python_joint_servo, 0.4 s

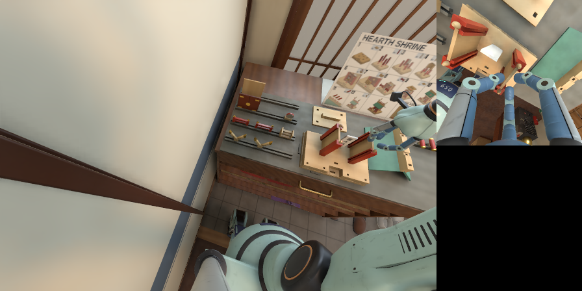R joints 28 19 99 7 57 55, 421 -217 164, -1 5 -100, 5 -100 -5, 20, tips 0 -18 147, 15 9 146, -16 9 146. Torso joints 276. Base. Camera 30 228 641, 40 12 -91, 30 -95 0
arm.servo_j([0.495, 0.329, 1.723, 0.121, 1.001, 0.957])
arm.gripper.move(0.020)
arm.move_thumb(0.000, -0.018, 0.147)
arm.move_index(0.015, 0.009, 0.146)
arm.move_middle(-0.016, 0.009, 0.146)
torso.move(0.276)
base.move(0.000, 0.000, 0.000)

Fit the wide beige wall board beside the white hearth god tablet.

arm.servo_j([0.335, 0.291, 1.668, 0.089, 1.085, 0.899])
arm.gripper.move(0.021)
arm.move_thumb(0.000, -0.019, 0.147)
